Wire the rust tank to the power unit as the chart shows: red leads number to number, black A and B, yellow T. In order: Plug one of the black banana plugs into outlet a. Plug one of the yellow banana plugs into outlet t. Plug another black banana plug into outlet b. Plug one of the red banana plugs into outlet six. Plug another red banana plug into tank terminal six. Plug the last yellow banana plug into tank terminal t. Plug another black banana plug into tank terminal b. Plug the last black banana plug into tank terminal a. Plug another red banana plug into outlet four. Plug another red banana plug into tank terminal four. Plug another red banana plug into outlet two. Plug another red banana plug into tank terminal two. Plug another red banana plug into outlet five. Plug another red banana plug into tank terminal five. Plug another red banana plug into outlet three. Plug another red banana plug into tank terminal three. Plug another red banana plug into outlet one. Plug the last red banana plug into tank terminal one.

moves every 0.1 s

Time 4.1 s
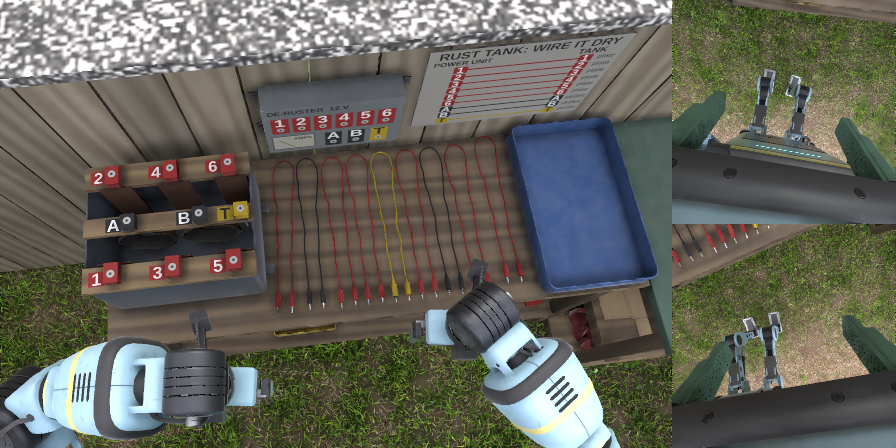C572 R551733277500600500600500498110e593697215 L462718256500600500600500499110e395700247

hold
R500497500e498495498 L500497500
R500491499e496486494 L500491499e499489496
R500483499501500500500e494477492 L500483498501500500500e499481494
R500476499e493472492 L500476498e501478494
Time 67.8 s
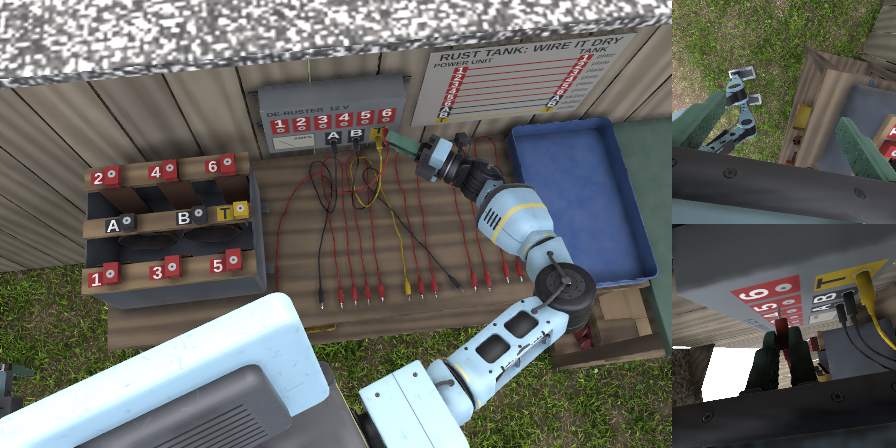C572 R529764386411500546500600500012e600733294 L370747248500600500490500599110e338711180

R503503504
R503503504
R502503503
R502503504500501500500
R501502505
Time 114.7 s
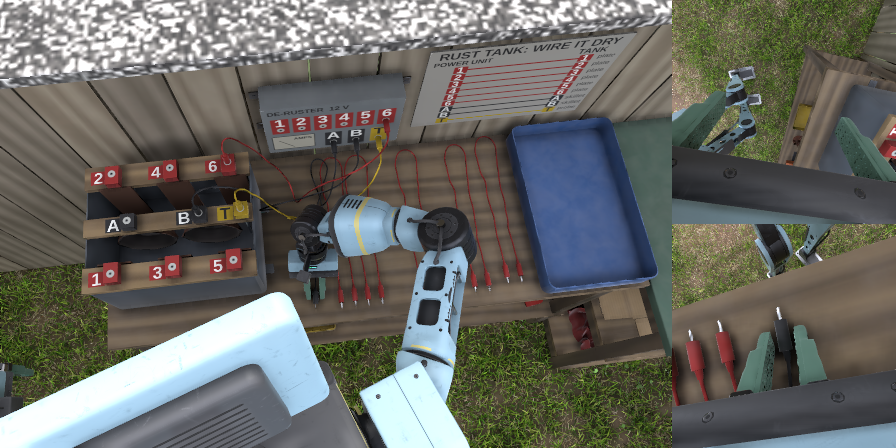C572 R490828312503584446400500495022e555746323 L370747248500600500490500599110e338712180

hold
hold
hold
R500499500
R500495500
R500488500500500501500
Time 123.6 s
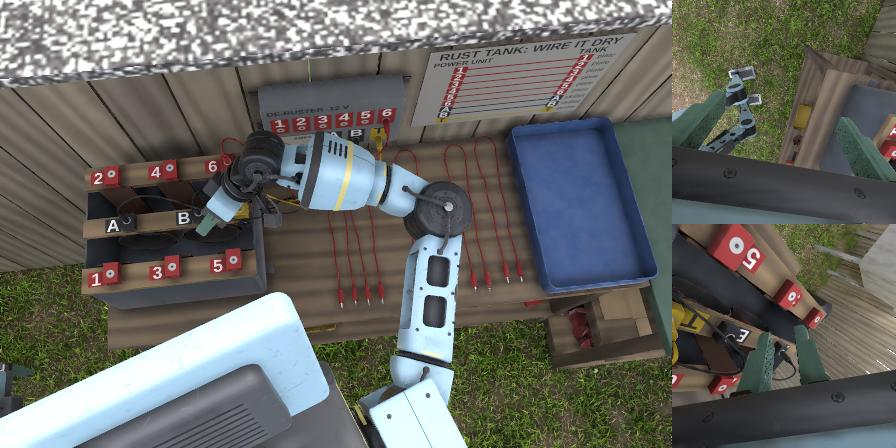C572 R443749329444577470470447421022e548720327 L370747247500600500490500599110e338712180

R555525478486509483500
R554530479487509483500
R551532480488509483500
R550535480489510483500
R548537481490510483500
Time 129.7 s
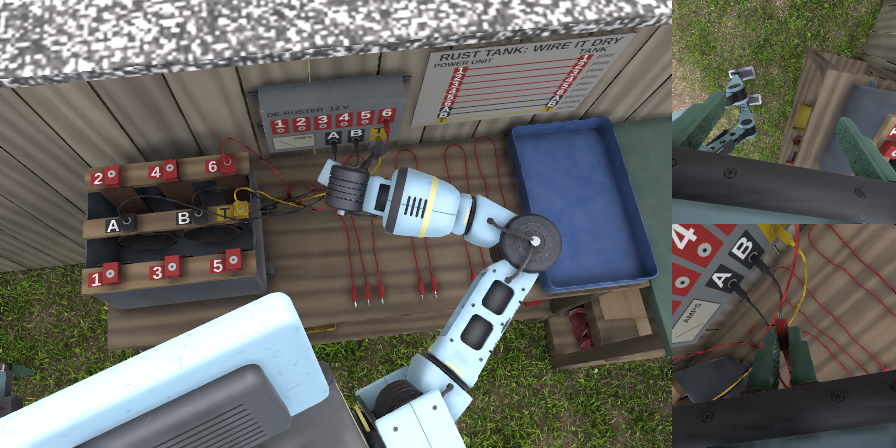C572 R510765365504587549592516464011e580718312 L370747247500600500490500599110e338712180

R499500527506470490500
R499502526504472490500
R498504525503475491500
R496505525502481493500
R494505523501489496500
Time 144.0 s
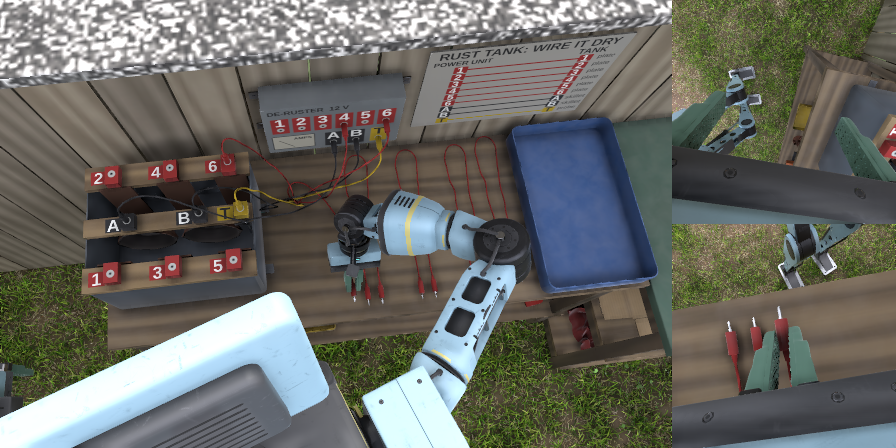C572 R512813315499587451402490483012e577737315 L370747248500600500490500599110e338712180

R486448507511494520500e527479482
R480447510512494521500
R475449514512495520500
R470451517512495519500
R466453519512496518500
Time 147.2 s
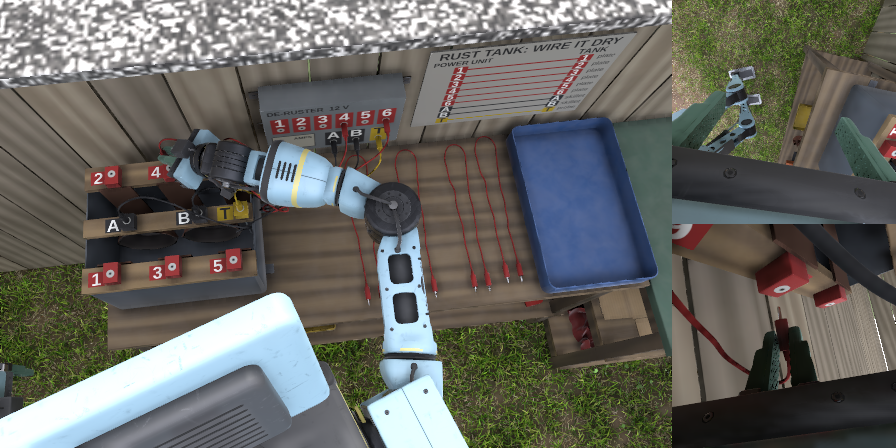C572 R412761373423555534460500408012e527726329 L370747247500600500490500599110e338711180

R500502499
R500503498
R500504497
R500504497500500501500
R500505497
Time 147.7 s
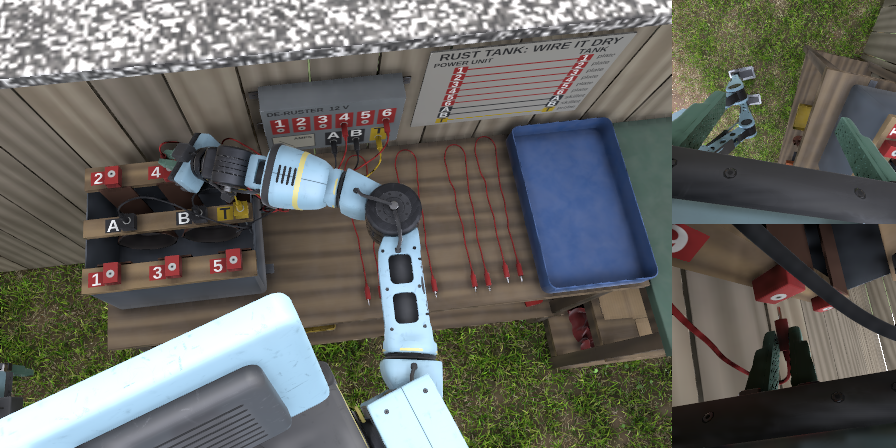C572 R412763372423554533460500408012e528727329 L370747247500600500490500599110e338711180

R500505498501500500500
R500505499
R500505500
R500506500
R500506500
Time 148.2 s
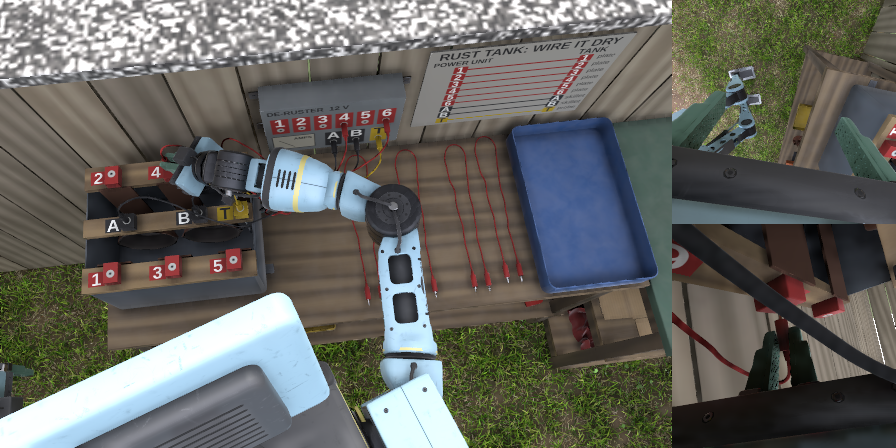C572 R412765371423554534460501408012e528729329 L370747247500600500490500599110e338711180

R500507500
R501507500
R501509500
R501510500
R501510500
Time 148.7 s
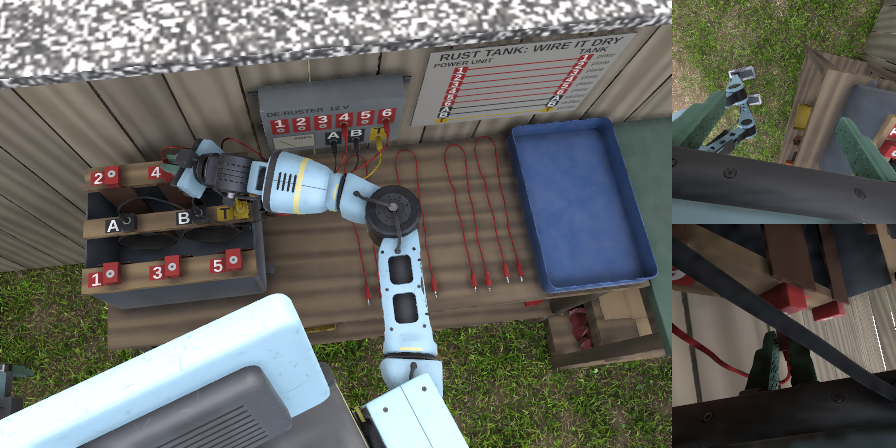C572 R412767371422553534460501408012e528730329 L370747247500600500490500599110e338711180

R501512500
R501514500
R501515501
R501516501
R501513500
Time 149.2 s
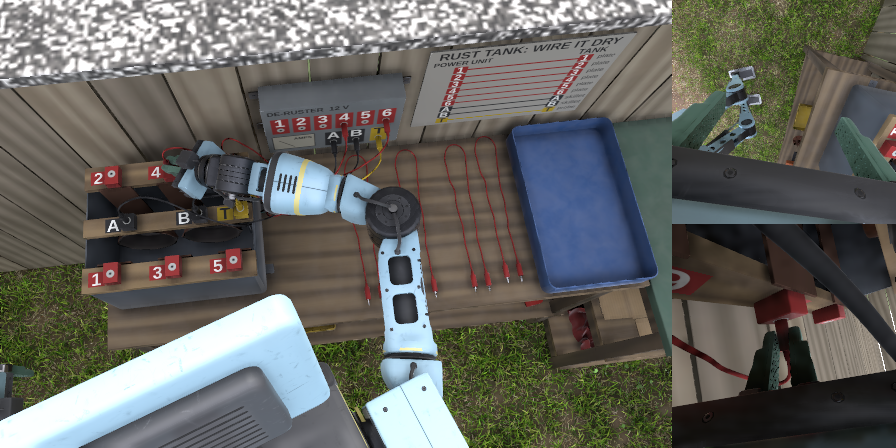C572 R412768371422552534460500408012e528731329 L370747247500600500490500599110e338711180

R501513501499501498500
hold
hold
R501506500
R501500500
R501499500
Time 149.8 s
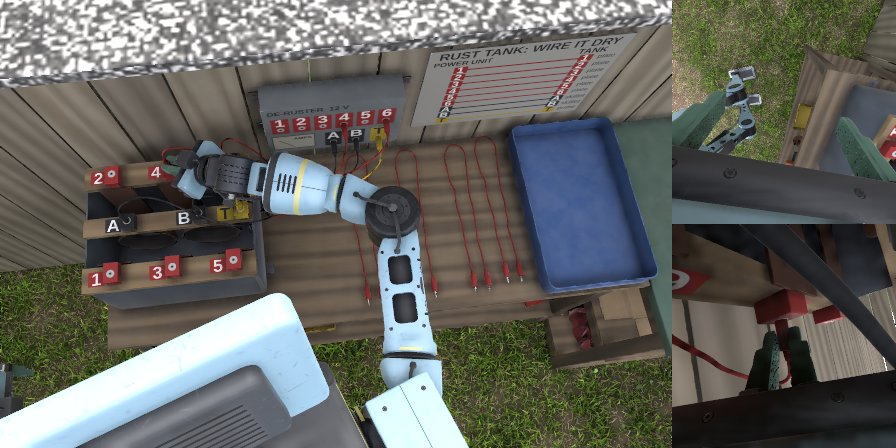C572 R412768371422553534460500408012e528731329 L370747247500600500490500599110e338712180

hold
hold
hold
R500500500
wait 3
R501500500500500500510
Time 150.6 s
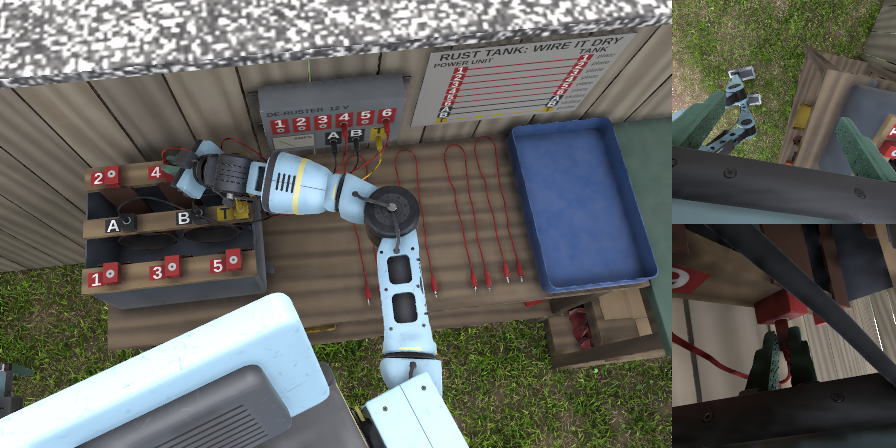C572 R412768371423554534460500409012e527731329 L370747248500600500490500599110e338711180

hold
hold
hold
hold
R503497499
R508492497
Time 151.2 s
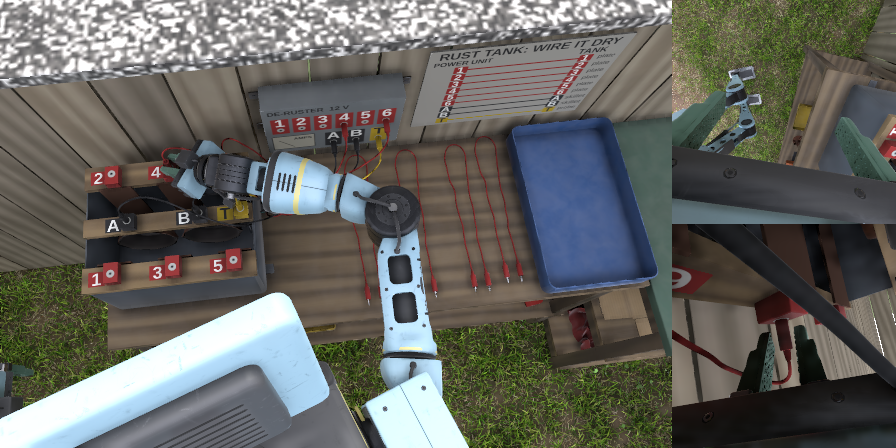C572 R412768371423554534460500408022e528731329 L370747248500600500490500599110e338711180

R514484494498500499500
R519476492496500499500
R525468490490501497500
R531463487483503494500
R538465483478504492500
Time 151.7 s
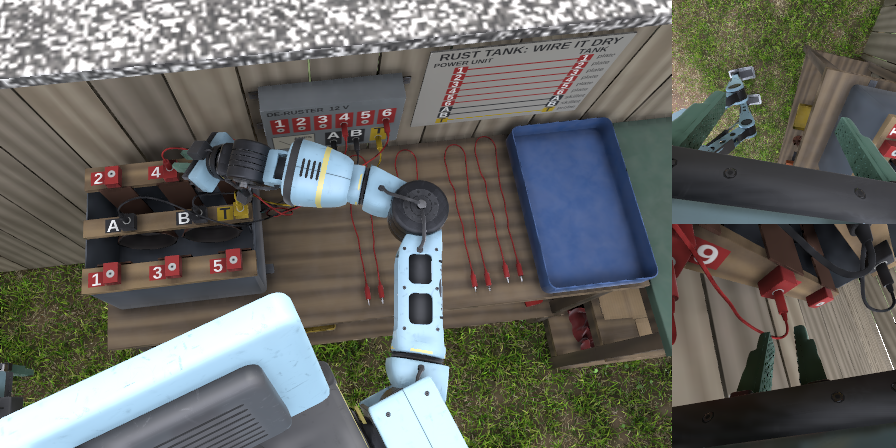C572 R424754366427562528457489410022e539722328 L370747248500600500490500599110e338711180

R546472480475504491500
R552484478475505490500
R556496478477505489500e532490492
R557506478479505489500e533495491
R557513477480506489500e533499490
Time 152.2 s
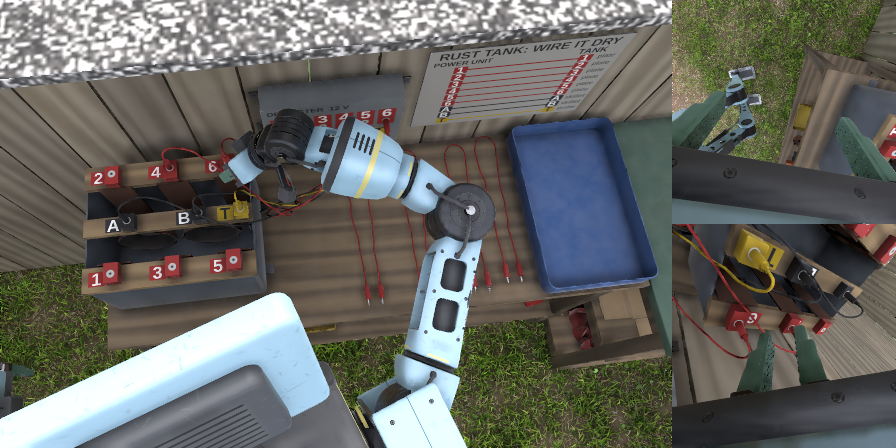C572 R453747355441581503444462426022e556716324 L370747248500600500490500599110e338711180

R556521478481507488500
R554525479483506488500
R553530479484506488500
R551533479485506487500
R549536479485507487500
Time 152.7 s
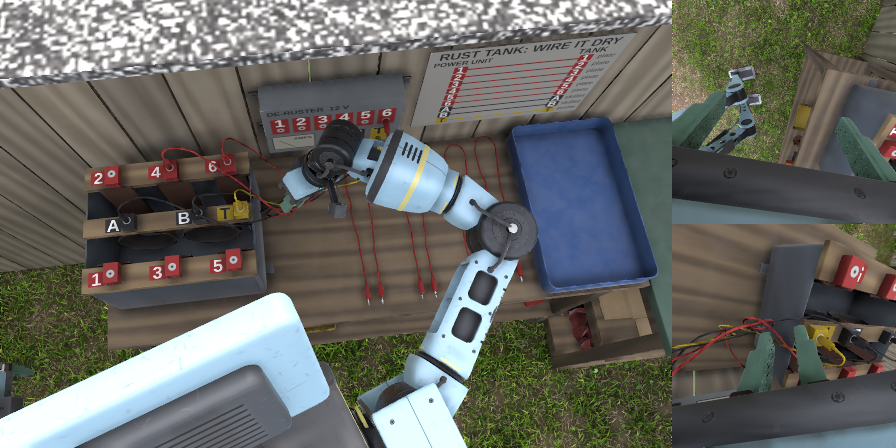C572 R482761344459590483427457447022e573720317 L370747248500600500490500599110e338711180

R547538479486507487500
R545540481487506486500
R543543481488506486500
R539545481488507485500
R536546482488507485500e507508495
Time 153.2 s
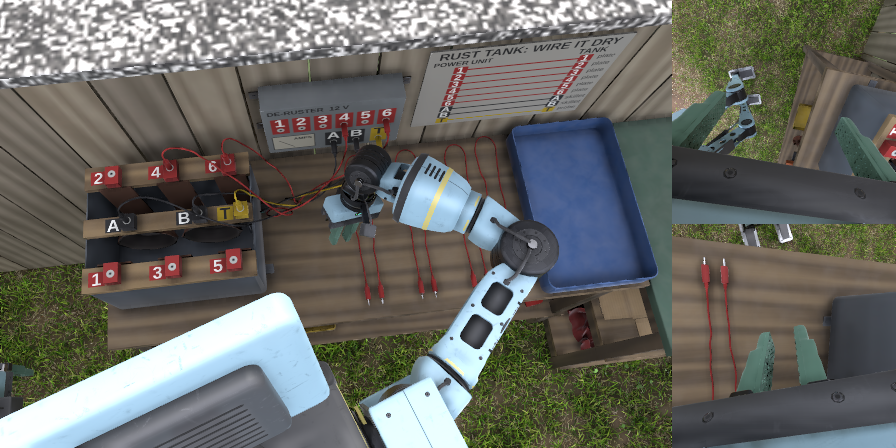C572 R506783333479591465411467467022e583727311 L370747247500600500490500599110e338711180

R533548483489507484500
R528549484490507483500
R523550484490507482500
R516547486491506483500
R510536490494505487500
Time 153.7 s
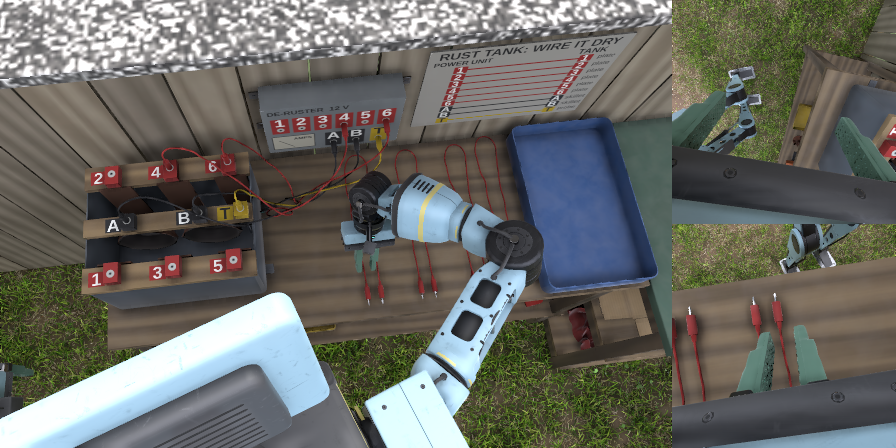C572 R520810324502586449402492484022e580733313 L370747248500600500490500599110e338712180

R505522495497503491500
R502511498
R500504499499500499500
hold
hold
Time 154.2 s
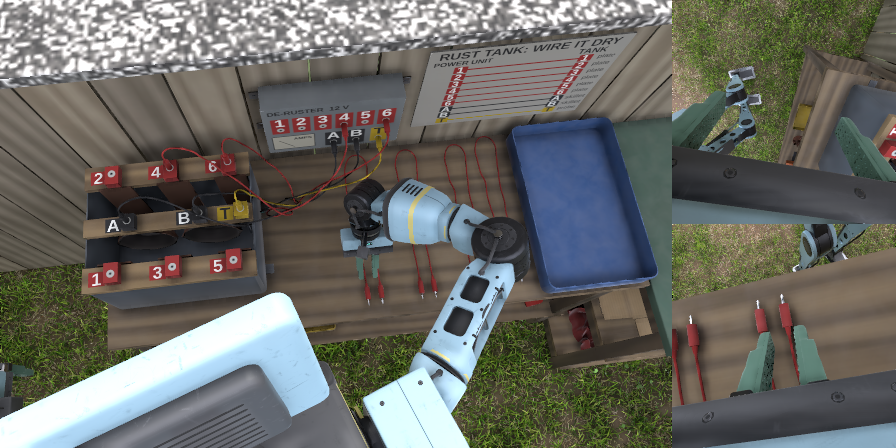C572 R521816323507584445401500487022e576736315 L370747247500600500490500599110e338712180

R500508493501500500500
R501517485e502502498
R502522483500501500500
R501521487
R501518491
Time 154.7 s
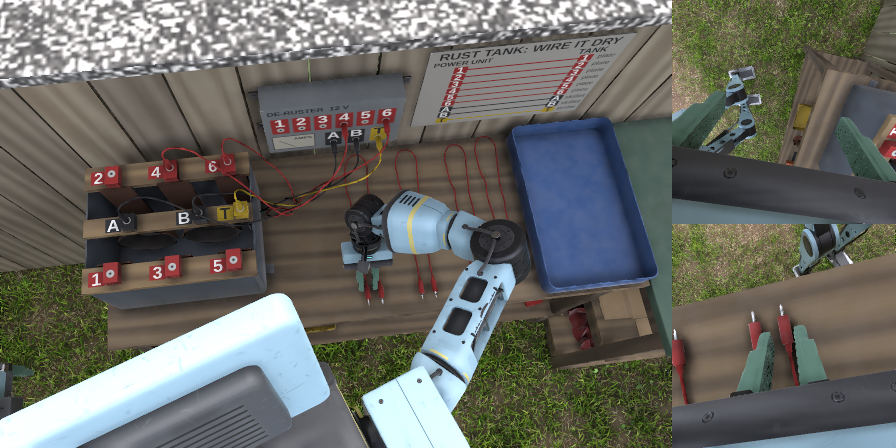C572 R522825316507584446401500487022e577738315 L370747247500600500490500599110e338711180

R500512496
R500506499
hold
hold
R500500500501500500478
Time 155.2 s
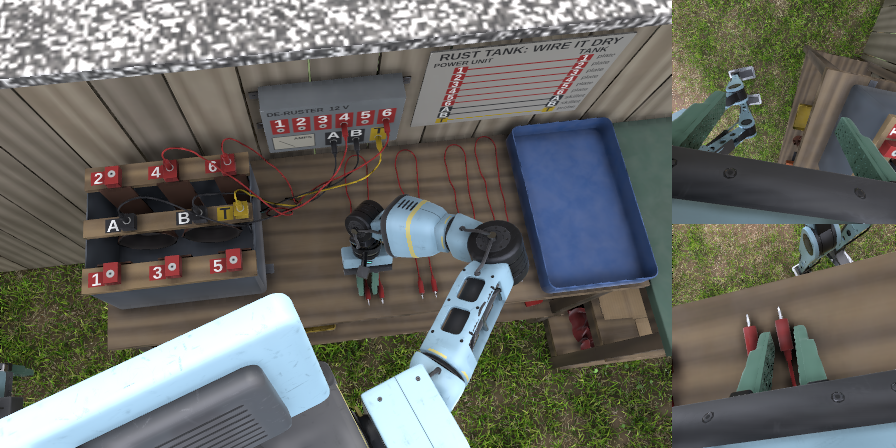C572 R522828315507584446401500487022e576740315 L370747247500600500490500599110e338711180

hold
R500500500500500500500
hold
R500499500
R500495500
R500489500500499500500
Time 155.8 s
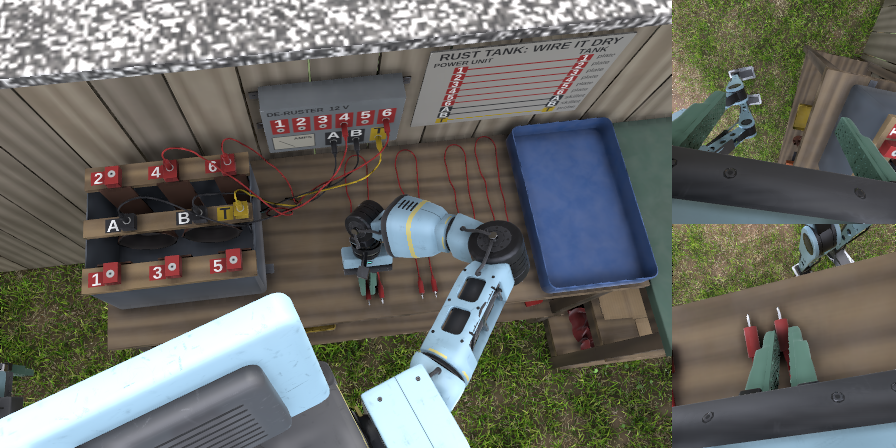C572 R522827315507584446401500487011e577739315 L370747248500600500490500599110e338711180

R499480500501496500500
R499474501502491500500
R499471502504483501500
R497471503506476501500
R495470505507473500500e491486507
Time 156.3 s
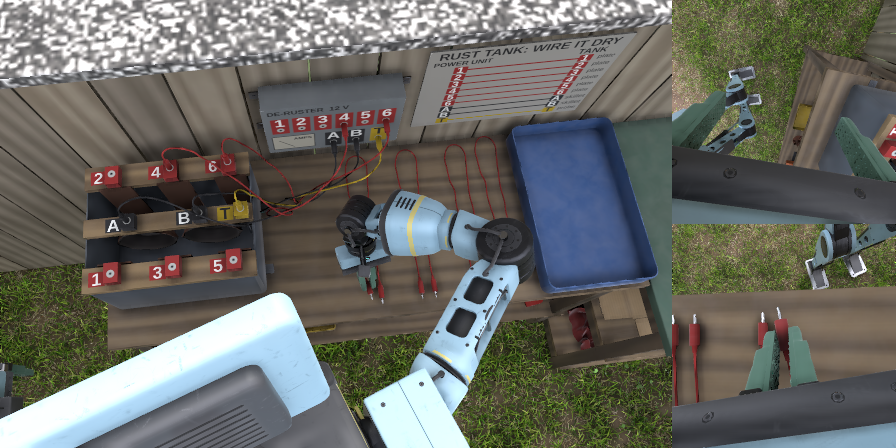C572 R521813316518588455407500464011e578734315 L370747248500600500490500599110e338711180

R493470507507471500500e490484508
R491470509507471501500e488485508
R489470511508470501500e486485508
R488471513508471501500
R486471515507471501500
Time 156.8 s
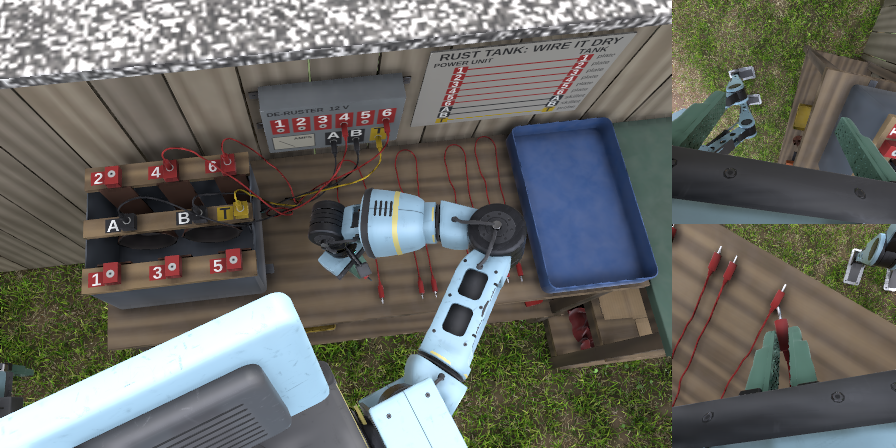C572 R516797322534593484440508420011e571726319 L370747247500600500490500599110e338712180

R485472517507471501500
R484472518508471501500
R483473519508471501500
R483474520508471501500e493484501
R483476522508471501500e495484500
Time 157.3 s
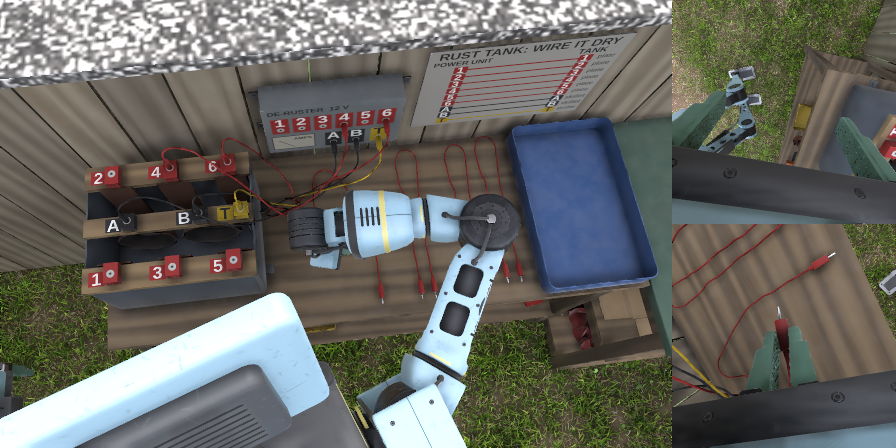C572 R507781332532593517491521403011e566718321 L370747247500600500490500599110e338711180

R482477523508471501500
R483480523507471501500
R482478525508471502500
R483482526508470501500
R483484527508470501500
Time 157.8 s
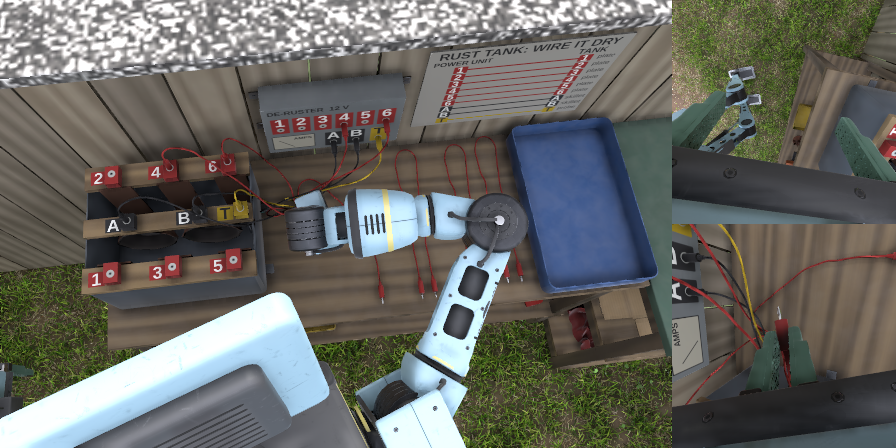C572 R497770345513589544543535417011e567714319 L370747247500600500490500599110e338712180

R483487527508471502500e512498493
R484489527508471502500
R486491527508470501500
R487494527508470501500
R489497528508471502500
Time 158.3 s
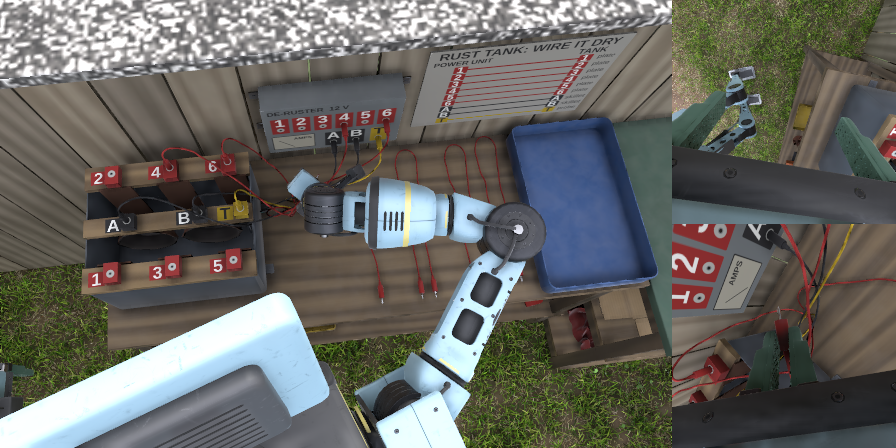C572 R489764360482581556579546458011e575715316 L370747247500600500490500599110e338712180

R490499528508470502500
R491502527507471501500
R493505526506475501500e505503497
R493505525505482502500
R493503524503490501500
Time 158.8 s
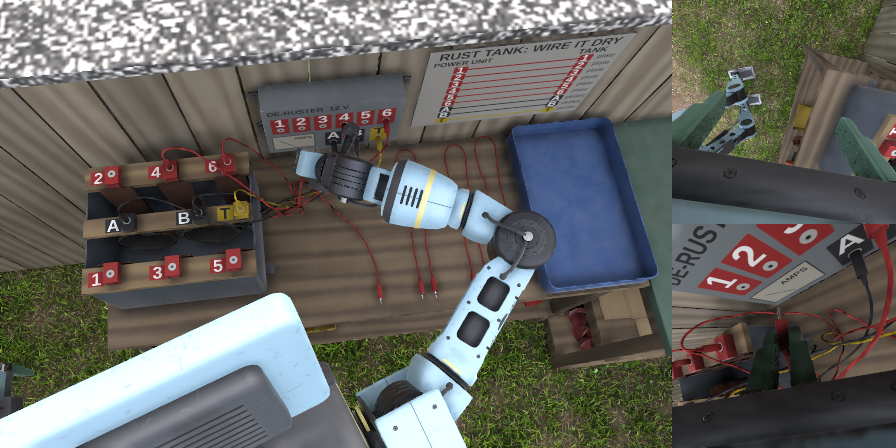C572 R484764375455573551586550505011e579718314 L370747248500600501490499599110e338711180

R494503518501496500500
R495500511
R498500505
hold
R500501500
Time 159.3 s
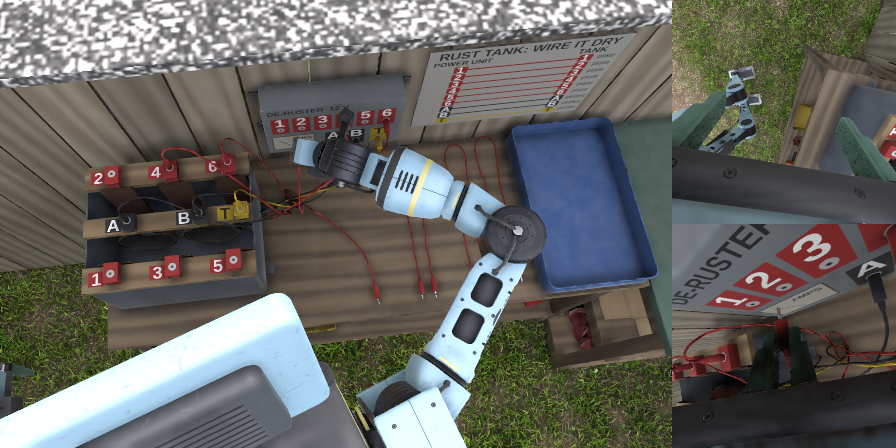C572 R482765380453573550586550509011e576719316 L370747247500600500490500599110e338711180

hold
hold
hold
R501500500
R502500502
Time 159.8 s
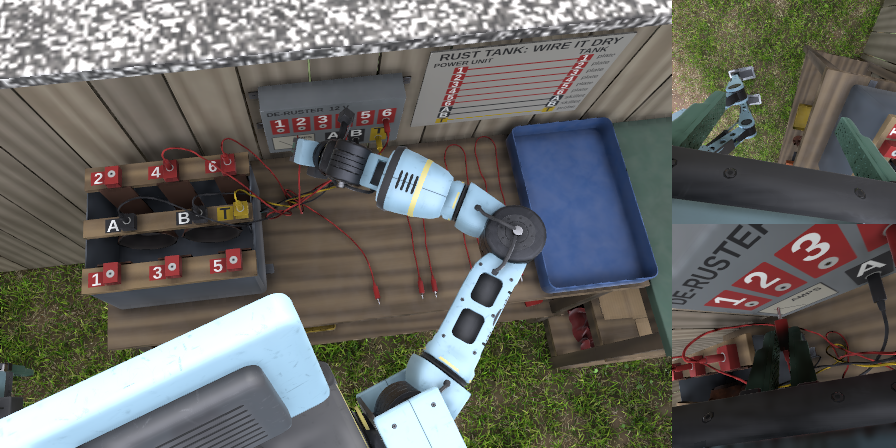C572 R482765380453573550586550509011e576719316 L370747247500600500490500599110e338711180

R503499503500499500500
R503499504
R504499504
R504500504
R503500505
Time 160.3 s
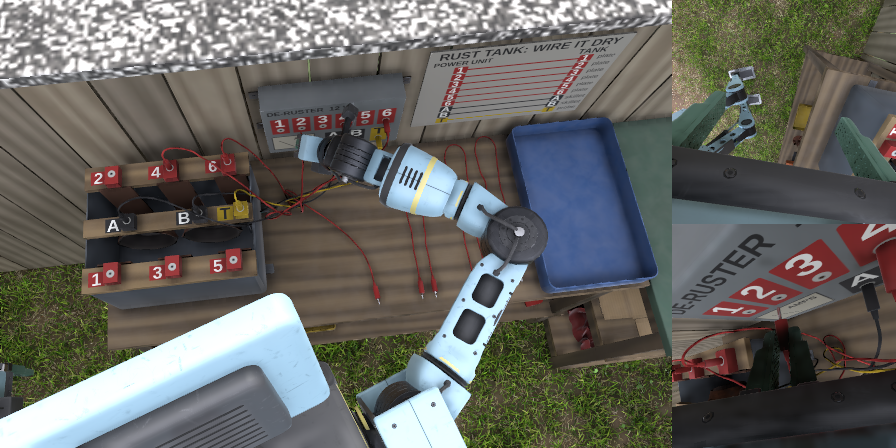C572 R484765382452573549586550510011e576719315 L370747248500600500490500599110e338711180

R502500505
R500500505
R499500505
R499499506
R499499506
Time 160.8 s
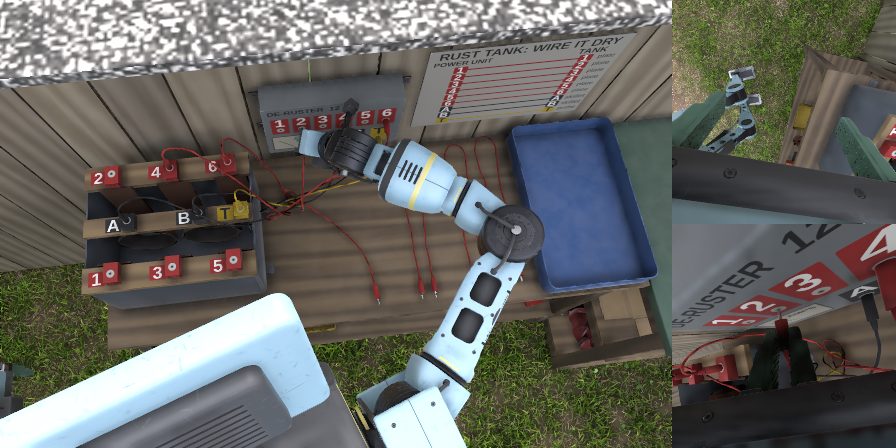C572 R484765385453573549586550509011e575719316 L370747247500600500490500599110e338711180

R499499506
R499499507
R499499508
R499499508
R499499509
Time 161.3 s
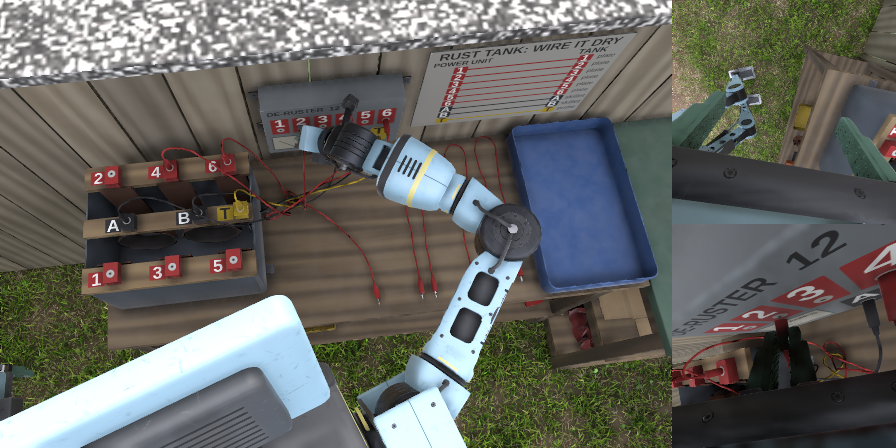C572 R484765387453574548586550509011e574719317 L370747247500600501490499599110e338711180

R498499511
R498499512
R498499511
R498499512
hold
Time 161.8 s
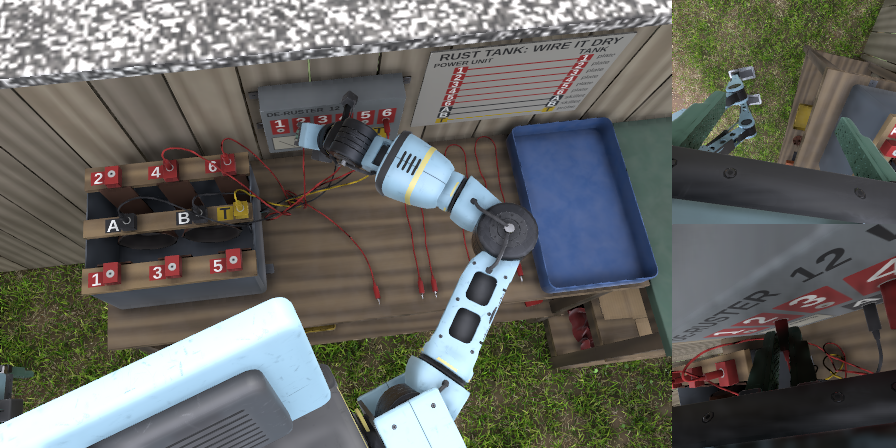C572 R484765388453575547587549509011e572719318 L370747247500600501490499599110e338711180

R499502502500500500500
hold
hold
R499501503
hold
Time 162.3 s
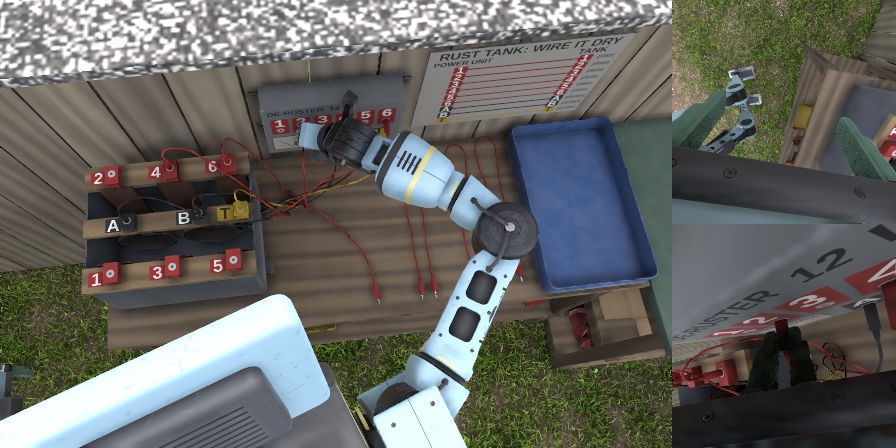C572 R484765388453575547587549509011e573719318 L370747247500600501490500599110e338711180

hold
R499501500
R500501498
hold
hold
hold
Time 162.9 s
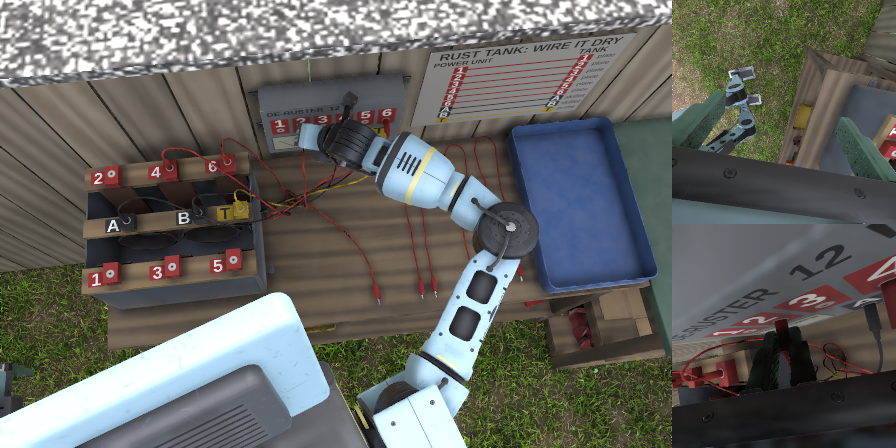C572 R484765388453574547586549510011e573719317 L370747248500600500490500599110e338711180

R500501498499500500511
hold
hold
hold
R501498498
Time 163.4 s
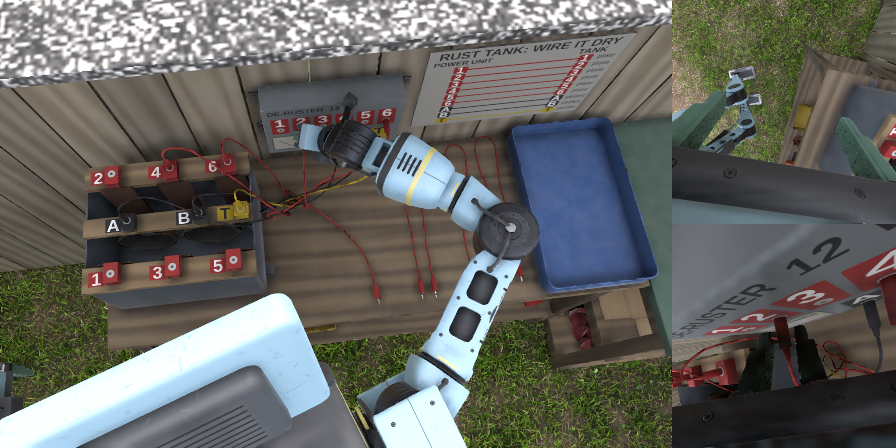C572 R484766387453575547586549509022e573719317 L370747247500600500490500599110e338711180

R503495495
R507490490500502500500
R511484486499505499500
R512481483497511499500
R512482482495520499500
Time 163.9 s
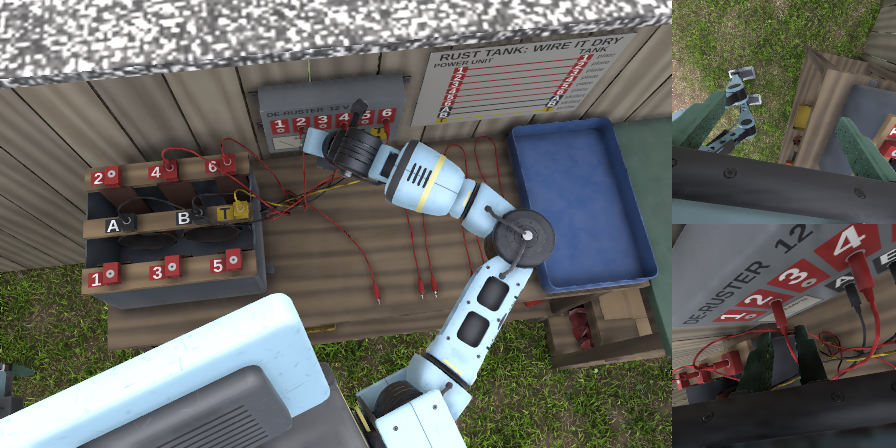C572 R489758380460576550587549496022e578718314 L370747247500600500490500599110e338711180

R512485481493526498500
R513489481492529498500e493485501
R514495480492530498500
R515500478492531498500
R516506477492531497500
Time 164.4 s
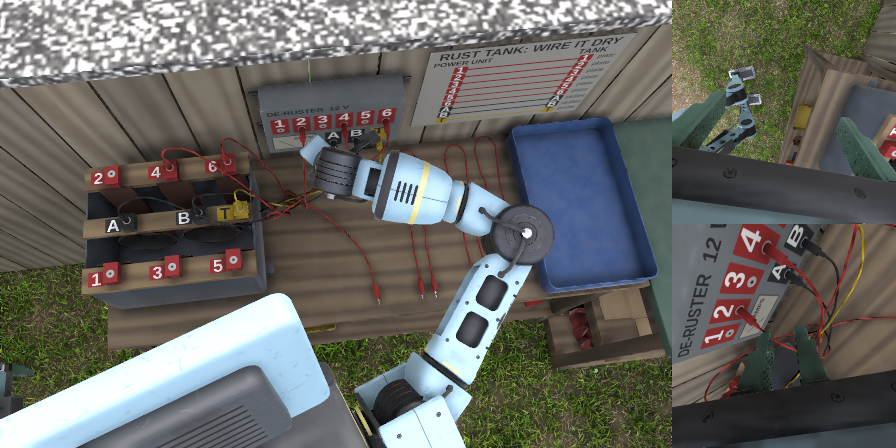C572 R496755370488584553574543449022e575712315 L370747247500600500490500599110e338711180

R517510476492531497500
R518514475491531498500
R518518474491531498500
R518522473492530497500e492499504
R518525473492531497500
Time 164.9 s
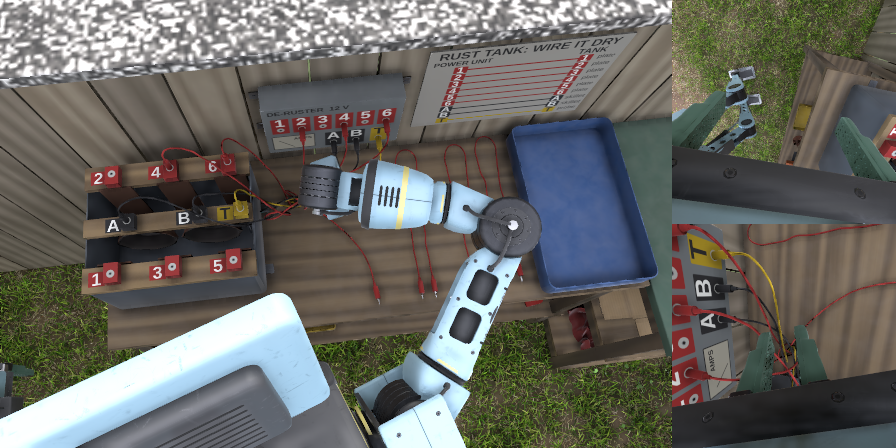C572 R507764355521591535529529409022e571711317 L370747248500600500490500599110e338711180

R518526474492531498500
R518530474492531498500
R517532474492530498500
R517533474491531498500
R516534476492531498500
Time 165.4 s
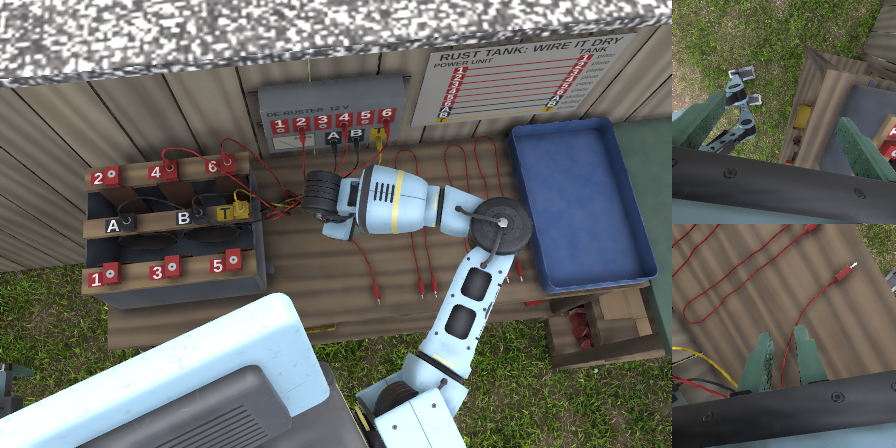C572 R516781341536593503472513405022e570717319 L370747248500600500490500599110e338711180

R515536476492531498500e505513499
R513536477492530498500
R512536479492530498500
R512536480492530498500
R510535482493530499500
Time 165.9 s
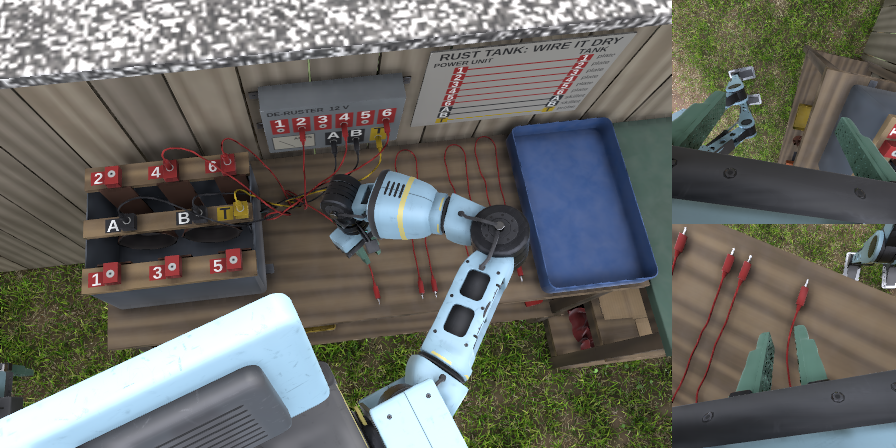C572 R523802329531590468424503435022e573726318 L370747248500600500490500599110e338711180

R508535484493531499500
R506533486492530499500
R504527489493525499500
R503519493496518499500e501506499
R501511497498510499500e501502499
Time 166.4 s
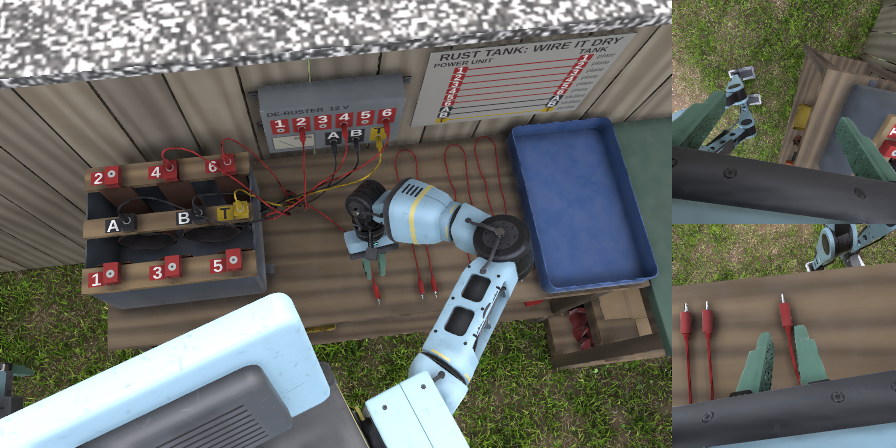C572 R526816323514585448404500473022e577733315 L370747248500600500490500599110e338711180

R500504499499504500500e500501500
hold
hold
hold
R502509493
